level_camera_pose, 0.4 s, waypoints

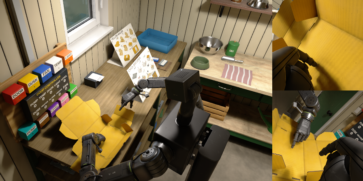R -4 1053 1076, -22 96 -16, -77 -27 -58, 56, tips 13 -7 104, 13 88 104, 5 37 62, -9 34 55, -18 33 50. L -159 1198 875, -15 98 11, -54 1 -84, 56, tips 12 9 103, 13 -84 105, 5 -37 63, -9 -34 56, -18 -33 50. Base. Camera 1210, 4 64 77, 100 -6 0
R499763519478596484423473442056t500500500i500500500m500500500r500500500l500500500 L460799469485598511446501416056t500500500i500500500m500500500r500500500l500500500 B500500500

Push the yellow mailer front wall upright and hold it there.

R501766501463591485413460471059t500496499i500501500l500500499 L460802468485598509446500416042t504497500i502508502m500499500r500501500
